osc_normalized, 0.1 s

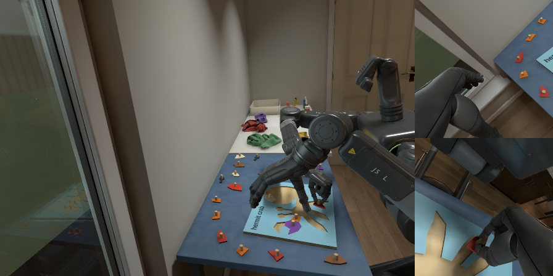R 286 56 69, 8 14 -99, -95 30 -4, 0, tips 15 36 124, 16 58 125, 7 45 63, -10 43 56, -22 42 51. L 420 421 281, 0 0 -100, -98 19 0, 96, tips 15 12 123, 21 -106 124, 4 -106 125, -13 -107 122, -28 -104 102. Base. Camera 407 981 639, 29 -91 -30, -96 -27 -11

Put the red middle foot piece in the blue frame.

[-0.016, 0.034, -0.025, 0.005, 0.002, 0.021, 0.99, 0.000, 0.000, 0.000, 0.000, 0.000, 0.000, 0.000, 0.000, 0.000, 0.000, 0.000, 0.000, 0.000, 0.000, 0.000, 0.000, 0.000, 0.000, 0.000, 0.000, 0.000, -1.00, 0.000, 0.000, 0.000, 0.000, 0.000, 0.000, 0.000, 0.000, 0.000, 0.000, 0.000, 0.000, 0.000, 0.000, 0.000, 0.000, 0.000, 0.000]
